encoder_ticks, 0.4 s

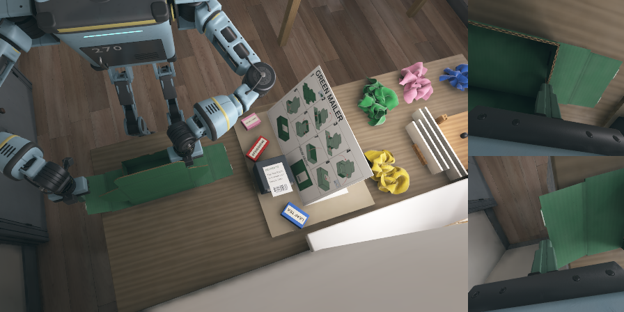R joints 99 42 -93 91 75 -76 45, 541 -238 44, 8 -1 -100, -11 99 -1, 0. L joints 96 35 -85 103 71 -86 74, 487 149 72, 6 1 -100, -11 99 0, 0. Torso joints 433. Base. Camera 862 177 1095, -34 13 -93, 20 98 7
3179,2522,994,3087,2904,1185,2565,0,3136,2452,1077,3220,2856,1064,2890,0,433,0,0,2048

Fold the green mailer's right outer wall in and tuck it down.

3209,2534,993,3201,2835,1211,2681,0,3127,2449,1071,3207,2851,1075,2882,0,432,0,0,2048
